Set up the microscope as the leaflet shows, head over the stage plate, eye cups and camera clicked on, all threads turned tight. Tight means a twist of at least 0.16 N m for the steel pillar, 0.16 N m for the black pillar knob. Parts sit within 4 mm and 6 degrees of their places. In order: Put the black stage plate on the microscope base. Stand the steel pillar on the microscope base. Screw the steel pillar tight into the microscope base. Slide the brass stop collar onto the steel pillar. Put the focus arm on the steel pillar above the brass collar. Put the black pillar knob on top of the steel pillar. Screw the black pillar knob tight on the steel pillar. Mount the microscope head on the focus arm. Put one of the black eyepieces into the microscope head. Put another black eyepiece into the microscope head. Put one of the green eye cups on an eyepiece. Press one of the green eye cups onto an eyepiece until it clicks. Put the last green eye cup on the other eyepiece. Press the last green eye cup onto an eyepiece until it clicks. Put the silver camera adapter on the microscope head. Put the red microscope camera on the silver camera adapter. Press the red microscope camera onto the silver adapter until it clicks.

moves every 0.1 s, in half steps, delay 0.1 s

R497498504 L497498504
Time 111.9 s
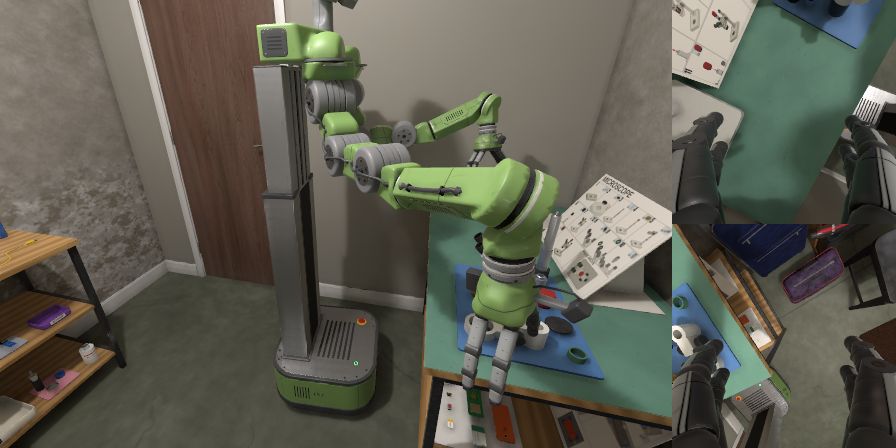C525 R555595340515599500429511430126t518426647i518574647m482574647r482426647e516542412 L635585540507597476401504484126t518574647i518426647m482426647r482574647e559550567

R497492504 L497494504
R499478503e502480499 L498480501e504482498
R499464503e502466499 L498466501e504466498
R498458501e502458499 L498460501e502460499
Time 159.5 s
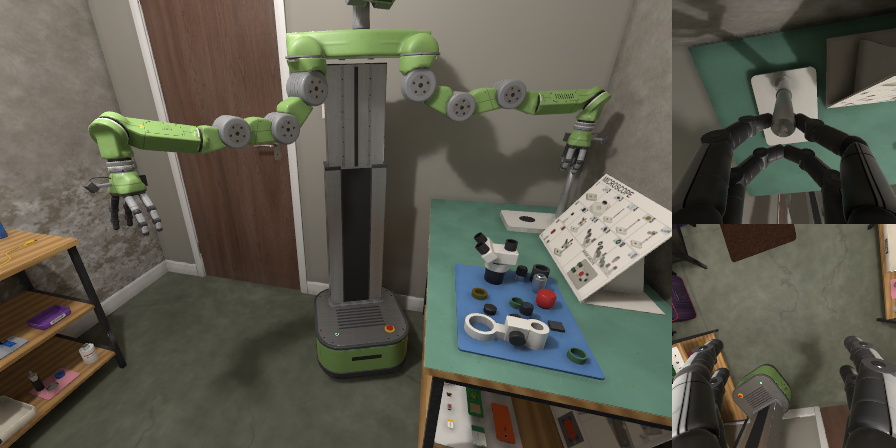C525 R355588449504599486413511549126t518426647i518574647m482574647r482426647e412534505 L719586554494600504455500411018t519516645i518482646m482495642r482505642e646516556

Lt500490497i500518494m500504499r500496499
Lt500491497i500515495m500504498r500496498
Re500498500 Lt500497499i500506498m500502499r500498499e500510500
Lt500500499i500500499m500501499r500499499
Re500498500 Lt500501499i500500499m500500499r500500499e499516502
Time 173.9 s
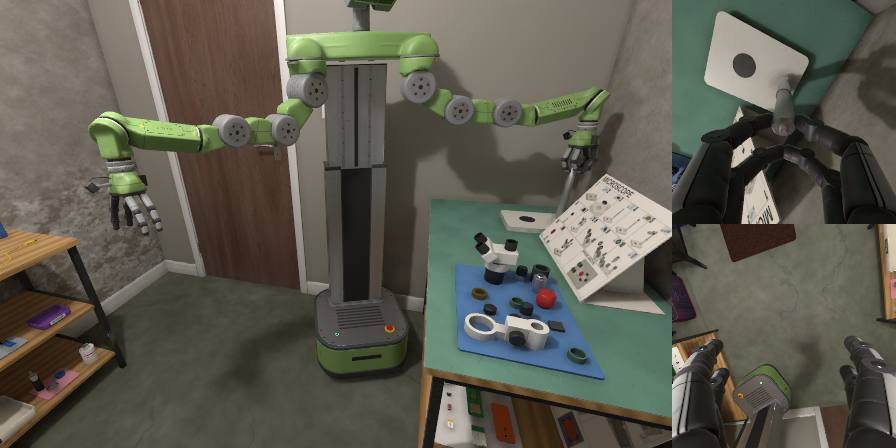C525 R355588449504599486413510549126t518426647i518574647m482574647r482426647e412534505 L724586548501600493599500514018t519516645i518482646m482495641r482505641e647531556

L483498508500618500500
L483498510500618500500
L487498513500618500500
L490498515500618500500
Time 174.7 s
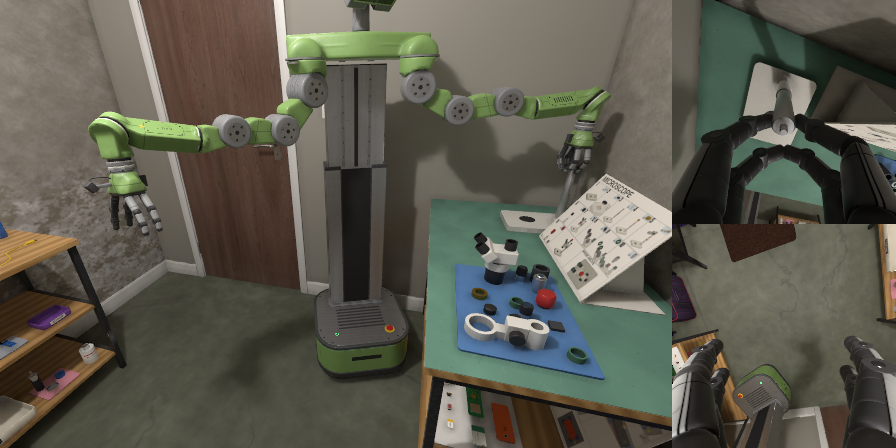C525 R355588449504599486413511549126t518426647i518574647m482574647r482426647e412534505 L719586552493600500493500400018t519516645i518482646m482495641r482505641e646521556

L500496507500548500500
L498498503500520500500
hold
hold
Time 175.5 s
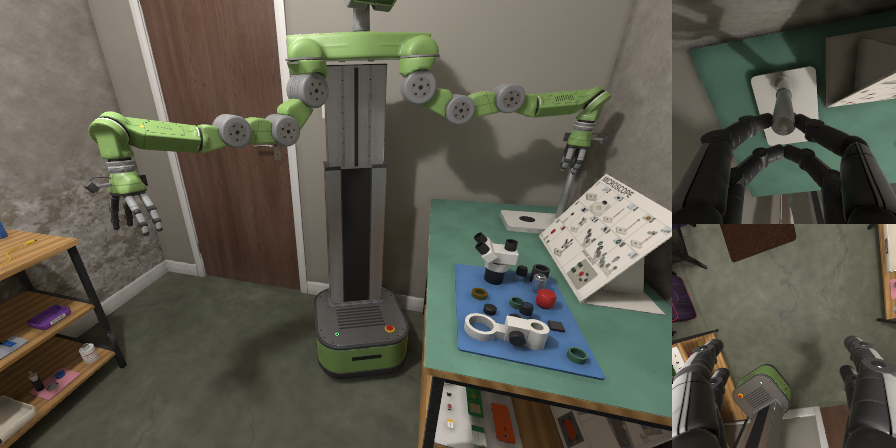C525 R355588449504599486413510549126t518426647i518574647m482574647r482426647e412534505 L719586554493600503455500411019t519517645i518482646m482495642r482506642e646519556

Re500498500 Lt500502499i500499499m500499499r500501499e498510499
L497500501500494500500t500502500i500499500m500498500r500501500
L497500498500468500500t500506500i500496499m500492501r500508501
L497498493500438500500t500506501i500494500m500486503r500514503
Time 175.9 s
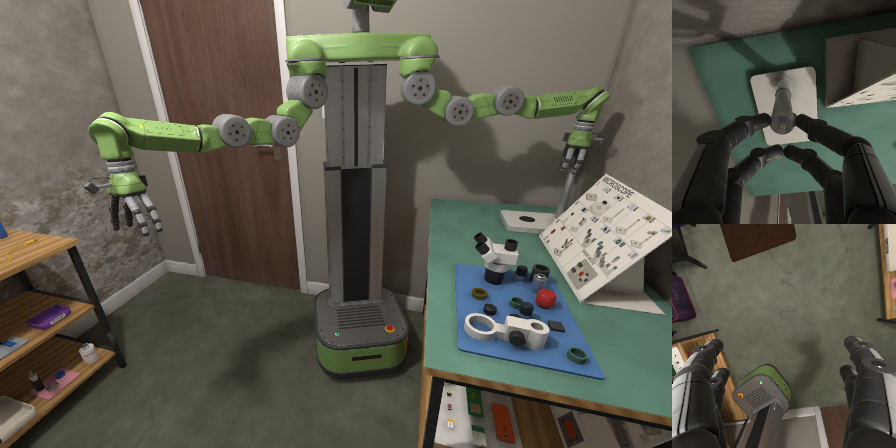C525 R354588449504599486413511549126t518426647i518574647m482574647r482426647e412534505 L719586554493600503458500409026t519519645i518478646m482492642r482508642e646521556

L498498489500408500500t500505501m500486504r500514504
L502498487500390500500t500503501i500498500m500489503r500511503
L505500486500380500500
L506498487498378499500i500501500m500496501r500504501
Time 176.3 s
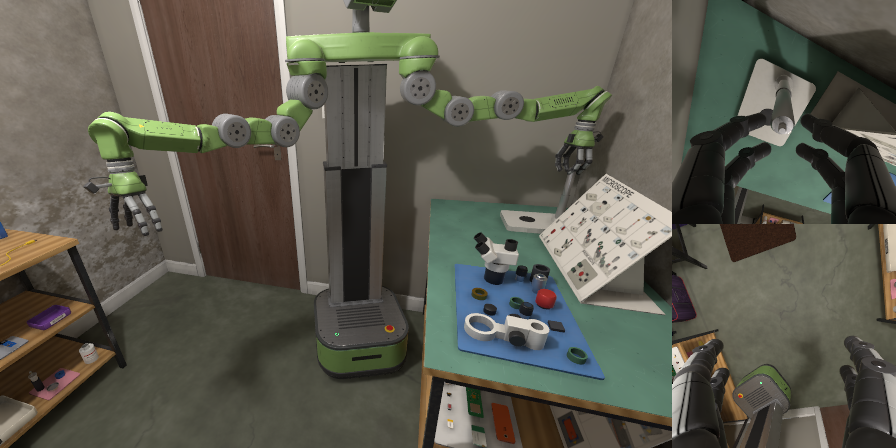C525 R354588449504599486413511549126t518426647i518574647m482574647r482426647e412533505 L719586551493600499524500403036t519525646i518473646m482477646r482523646e647525556

L510500490498378499500
L511500491500382500500
L512498493500396500500
L509498497500416500500
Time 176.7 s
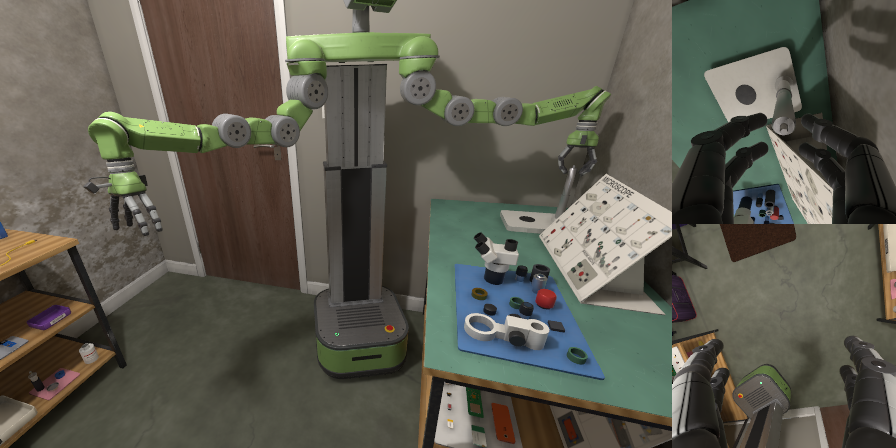C525 R354588449504599486413511549126t518426647i518574647m482574647r482426647e412533505 L721585548497600494589500455036t519526646i518474646m482474646r482526647e647530556

L506498502500450500500
hold
hold
hold
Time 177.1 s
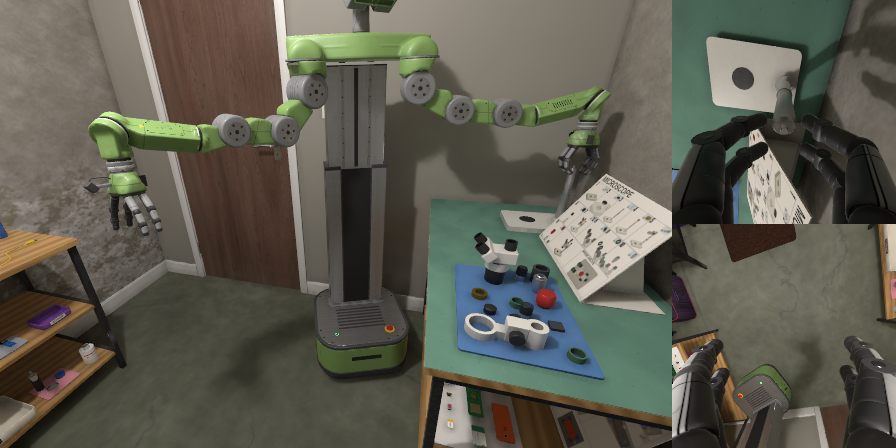C525 R355588449504599486413511549126t518426647i518574647m482574647r482426647e412533505 L723585548499600493599500483036t519526646i518474646m482474646r482526647e647532556

Lt500495500i500505500m500505500r500494500
L499500502500500500500t500489500i500510500m500511500r500489500
Lt500495500i500505500m500505500r500495500
Lt500491497i500513496m500514496r500486495
Lt500481491i500528487m500527487r500472486
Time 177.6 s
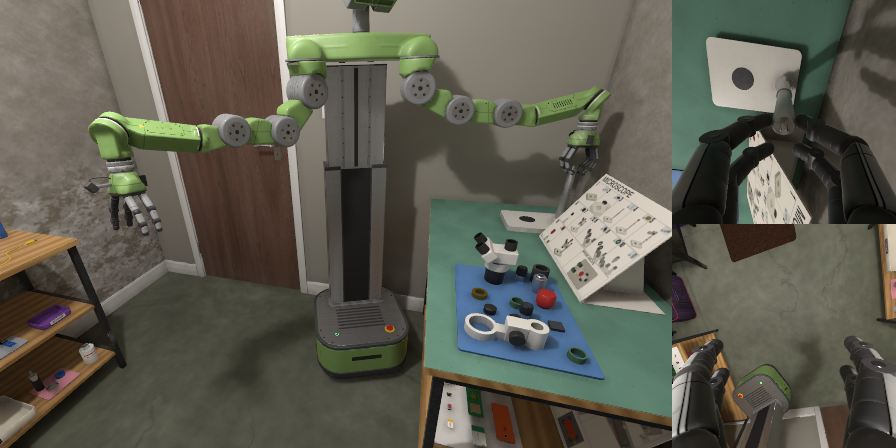C525 R355588449504599486413511549126t518426647i518574647m482574647r482426647e412533505 L723586548499600493599500483023t519519647i518480646m482482646r482518647e647532556

L497498501500504500500t500470484i500541475m500539475r500461475
L493496503500528500500t500469483i500542473m500531479r500470479
L491496503500554500500i500542474r500472482
L488496507500580500500t499470484i500541475m500528482r500473483
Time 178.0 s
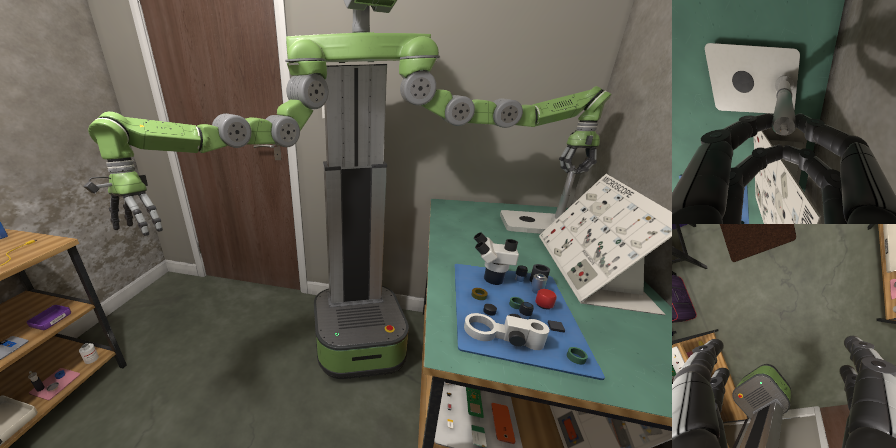C525 R355588449504599486413511549126t518426647i518574647m482574647r482426647e412533505 L722586548498600493596500471018t519517645i518483645m482495641r482504640e647532556

L487496508500596500500t499471485i500540476m500527483r500474484
L488496511498604499500t499472485i500539477m500526484r500475484
L488496514498606499500t500474487i500538479m500525485r500476486e497488498
L490496515500606500500t500475488i500537480m500523486r500478487e498492496
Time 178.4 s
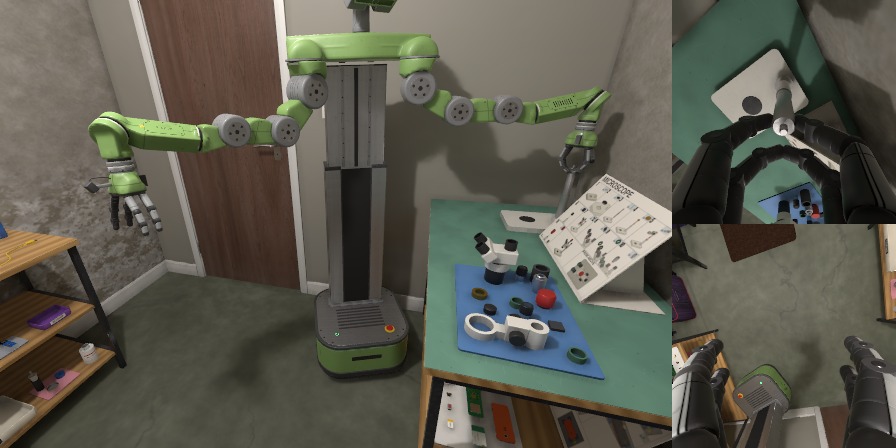C525 R355588449504599486413511549126t518426647i518574647m482574647r482426647e412533505 L720586550494600496556500417018t518516645i518482645m482494642r482504641e647529556

Re500500500 L493496514500606500500i500536481m500522487r500479487e497486498
L494496515500606500500t500476489i500535482m500521488r500480488
L499496516500604500500t500477489i500534482m500520488
L500498514500592500500t500478490i500533484m500519490r500482490e498496499
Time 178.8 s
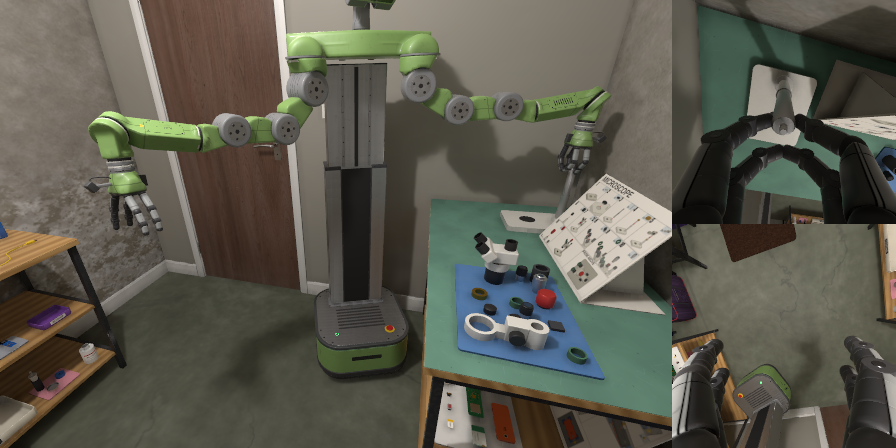C525 R355587449504599486413510549126t518426647i518574647m482574647r482426647e412533505 L719586552493600500493500400018t519516646i518482646m482494642r482504641e646526556

L500496510498572499500t500479490i500531484m500518490r500483490
L500496507498542499500t499480491i500531485m500517491r500484491
L499498502500518500500i500530486r500485492
Lt498481491m500516491
